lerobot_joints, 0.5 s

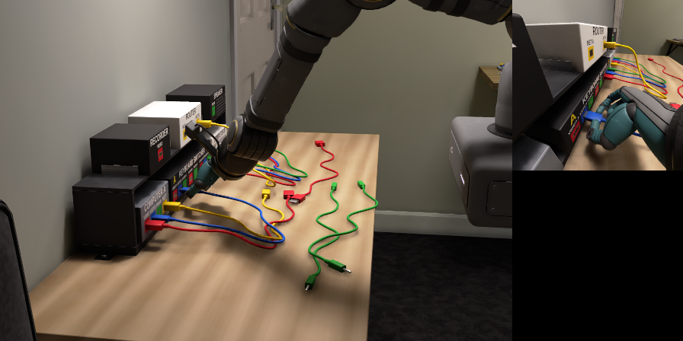R joints -20 69 -26 90 83 -23 38, 604 -122 789, 70 -2 -72, -6 -100 -4, 4, tips 13 28 90, 15 52 91, 6 38 53. Torso joints 580. Base. Camera 283 1009 1165, 17 -95 -28, -98 -17 -1
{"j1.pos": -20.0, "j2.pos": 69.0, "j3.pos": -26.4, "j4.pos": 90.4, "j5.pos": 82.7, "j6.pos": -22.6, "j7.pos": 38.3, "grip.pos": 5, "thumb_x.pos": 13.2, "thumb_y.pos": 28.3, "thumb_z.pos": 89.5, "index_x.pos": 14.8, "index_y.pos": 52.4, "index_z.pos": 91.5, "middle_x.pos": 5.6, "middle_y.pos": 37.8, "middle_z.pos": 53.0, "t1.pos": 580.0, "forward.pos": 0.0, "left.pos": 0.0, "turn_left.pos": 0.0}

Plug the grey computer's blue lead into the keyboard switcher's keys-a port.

{"j1.pos": -19.2, "j2.pos": 69.3, "j3.pos": -26.1, "j4.pos": 88.6, "j5.pos": 84.4, "j6.pos": -22.4, "j7.pos": 35.8, "grip.pos": 0, "thumb_x.pos": 16.7, "thumb_y.pos": 46.3, "thumb_z.pos": 79.5, "index_x.pos": 18.9, "index_y.pos": 34.9, "index_z.pos": 81.0, "middle_x.pos": 5.5, "middle_y.pos": 37.7, "middle_z.pos": 53.0, "t1.pos": 580.0, "forward.pos": 0.1, "left.pos": -0.1, "turn_left.pos": 0.0}
